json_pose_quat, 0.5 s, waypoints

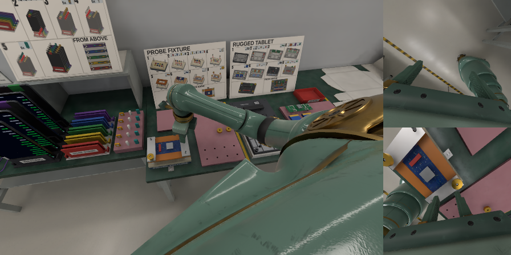R 401 -235 103, 0 1 -100, 58 -81 0, 36. L 322 470 199, 0 0 -100, 0 -100 0, 110. Base. Head -38 53. Camera 113 -45 623, 47 -37 -80, -62 -79 0
{"right": {"position": [0.401, -0.235, 0.103], "rotation": [0.002, -0.952, -0.307, -0.003], "gripper": 0.036}, "left": {"position": [0.322, 0.470, 0.199], "rotation": [0.000, 1.000, 0.000, 0.000], "gripper": 0.110}, "base": [0.000, 0.000, 0.000], "head": [-0.664, 0.933]}

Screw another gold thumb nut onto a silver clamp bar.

{"right": {"position": [0.383, -0.361, 0.102], "rotation": [-0.001, -0.788, -0.615, 0.002], "gripper": 0.038}, "head": [-0.662, 0.933]}
